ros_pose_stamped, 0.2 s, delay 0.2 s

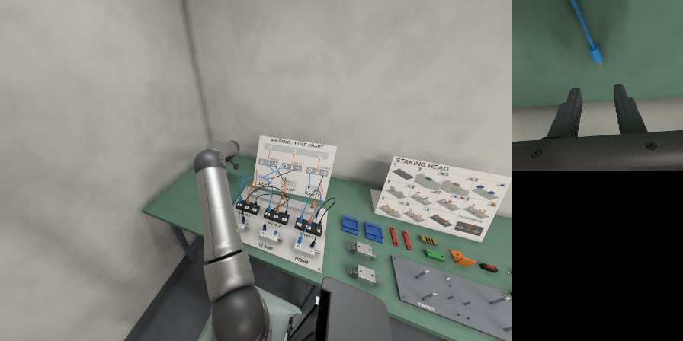R 521 -570 87, 61 5 -79, -7 100 0, 33. Base. Head -67 39. Camera -33 71 729, 31 -71 -63, -92 -40 0
pose: {position: {x: 0.5211, y: -0.5700, z: 0.0872}, orientation: {x: -0.034, y: 0.945, z: 0.013, w: 0.326}}
gripper: {position: 0.0328}
base: {forward: 0.0000, left: 0.0000, turn_left: 0.000}
head: {pan: -1.161, tilt: 0.680}

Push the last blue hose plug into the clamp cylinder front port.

pose: {position: {x: 0.5243, y: -0.5729, z: 0.0750}, orientation: {x: -0.031, y: 0.941, z: 0.011, w: 0.338}}
base: {forward: -0.0002, left: -0.0001, turn_left: 0.000}
